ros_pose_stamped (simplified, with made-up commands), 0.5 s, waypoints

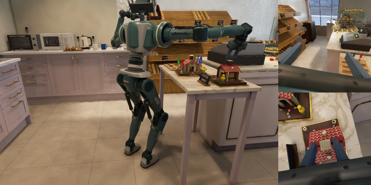R 309 -603 1040, 29 39 -87, 80 -59 0, 40. L 363 352 1353, 91 -39 -12, -41 -88 -24, 110. Base. Camera -1009 -1085 1226, 64 69 -34, 73 -68 -1
right_pose: {position: {x: 0.3089, y: -0.6030, z: 1.0403}, orientation: {x: -0.864, y: -0.437, z: -0.224, w: 0.113}}
right_gripper: {position: 0.0401}
left_pose: {position: {x: 0.3628, y: 0.3517, z: 1.3533}, orientation: {x: 0.709, y: -0.238, z: 0.661, w: 0.052}}
left_gripper: {position: 0.1100}
base: {forward: 0.0000, left: 0.0000, turn_left: 0.000}

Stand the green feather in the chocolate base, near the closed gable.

right_pose: {position: {x: 0.4347, y: -0.4420, z: 1.0475}, orientation: {x: -0.864, y: -0.438, z: -0.222, w: 0.113}}
right_gripper: {position: 0.0303}
left_pose: {position: {x: 0.3631, y: 0.3519, z: 1.3531}, orientation: {x: 0.709, y: -0.238, z: 0.661, w: 0.052}}
base: {forward: -0.0001, left: 0.0001, turn_left: 0.000}
